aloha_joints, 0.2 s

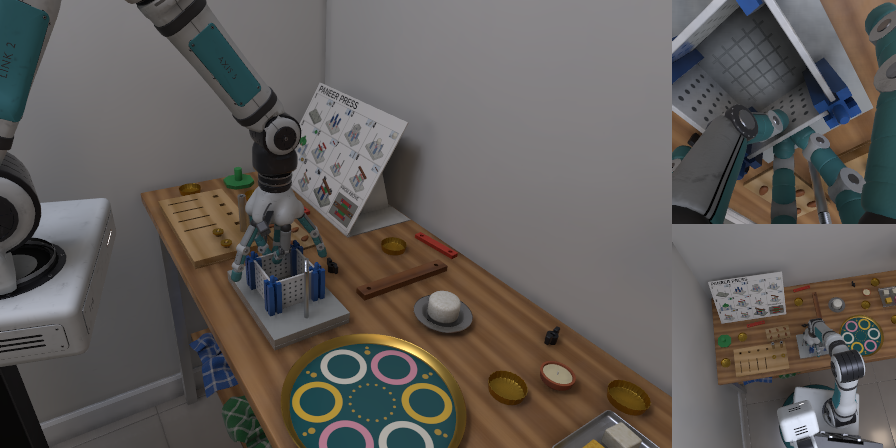R joints -20 18 126 3 37 -89, 447 149 902, -3 3 -100, -27 96 3, 3, tips 0 -8 146, 89 -29 145, 6 8 148, -6 8 147, -89 -29 145. Torso joints 665. Base. Camera 340 -638 1416, 24 84 -49, 96 -26 3
[-0.344, 0.313, 2.192, 0.058, 0.653, -1.553, 0.02, 0.000, -0.008, 0.146, 0.089, -0.029, 0.145, 0.006, 0.008, 0.148, -0.006, 0.008, 0.147, -0.089, -0.029, 0.145, 0.665, 0.000, 0.000, 0.000]

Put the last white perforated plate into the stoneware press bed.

[-0.344, 0.313, 2.193, 0.058, 0.653, -1.553, 0.04, 0.000, -0.009, 0.145, 0.091, -0.029, 0.144, 0.008, 0.010, 0.147, -0.007, 0.010, 0.147, -0.091, -0.030, 0.144, 0.665, 0.000, 0.000, 0.000]
